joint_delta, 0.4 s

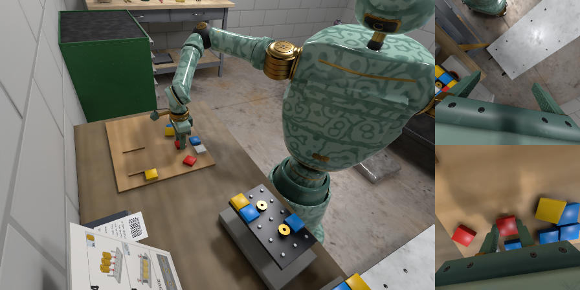R joints 86 104 -98 118 106 -81 -101, 307 -508 26, 0 0 -100, -66 -75 0, 37. L joints 104 58 -71 94 -145 146 159, 506 355 257, 0 0 -100, 0 100 0, 110. Torso joints 259. Base. Camera 882 -148 625, -70 -25 -67, -40 91 7

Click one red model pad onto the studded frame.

R564508465507515457513490 L493500502501501496503500 T503 B500500500
